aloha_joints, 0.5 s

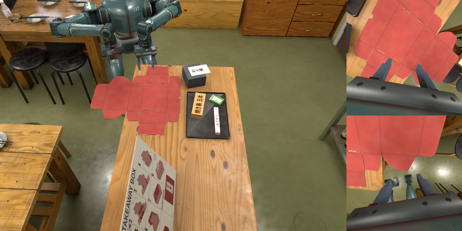R joints 113 36 -96 97 -71 96 -120, 453 -149 963, -1 -1 -100, 0 -100 1, 65. L joints 115 6 -102 57 -70 84 -129, 585 7 1001, 21 -10 -97, 1 -99 10, 65. Torso joints 262. Base. Camera 1709 -183 1940, -61 19 -77, 30 96 0
[2.002, 0.103, -1.784, 0.988, -1.223, 1.458, -2.257, 0.59, 1.968, 0.636, -1.675, 1.693, -1.236, 1.678, -2.087, 0.59, 0.262, 0.000, 0.000, 0.000]

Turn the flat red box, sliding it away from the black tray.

[1.833, 0.033, -1.790, 0.665, -1.351, 1.165, -2.460, 0.06, 1.918, 0.472, -1.702, 1.611, -1.259, 1.598, -2.023, 0.06, 0.262, 0.000, 0.000, 0.000]
